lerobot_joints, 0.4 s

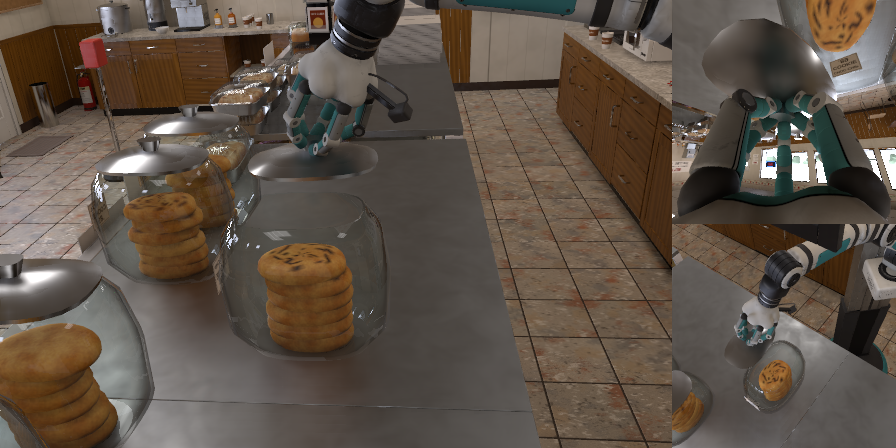R joints 56 38 44 -10 69 -16, 460 -657 275, 13 -49 -86, 75 -52 41, 18, tips 0 -18 145, 17 -6 146, 10 14 146, -10 14 145, -15 -5 146. Torso joints 987. Camera 917 0 537, -53 -72 -45, -78 62 -7
{"j1.pos": 55.6, "j2.pos": 38.4, "j3.pos": 44.2, "j4.pos": -10.3, "j5.pos": 68.6, "j6.pos": -15.8, "grip.pos": 12, "thumb_x.pos": 0.0, "thumb_y.pos": -18.1, "thumb_z.pos": 144.7, "index_x.pos": 16.8, "index_y.pos": -6.1, "index_z.pos": 146.1, "middle_x.pos": 9.9, "middle_y.pos": 13.6, "middle_z.pos": 146.2, "ring_x.pos": -9.6, "ring_y.pos": 13.5, "ring_z.pos": 145.3, "little_x.pos": -15.4, "little_y.pos": -4.9, "little_z.pos": 146.1, "t1.pos": 987.3}

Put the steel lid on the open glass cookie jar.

{"j1.pos": 47.4, "j2.pos": 39.6, "j3.pos": 43.9, "j4.pos": -17.4, "j5.pos": 72.4, "j6.pos": -0.4, "grip.pos": 2, "thumb_x.pos": 0.0, "thumb_y.pos": -4.0, "thumb_z.pos": 136.6, "index_x.pos": -10.1, "index_y.pos": 3.8, "index_z.pos": 127.1, "middle_x.pos": -4.3, "middle_y.pos": -9.2, "middle_z.pos": 128.2, "ring_x.pos": 3.6, "ring_y.pos": -5.4, "ring_z.pos": 131.2, "little_x.pos": 7.7, "little_y.pos": 5.1, "little_z.pos": 130.1, "t1.pos": 987.3}
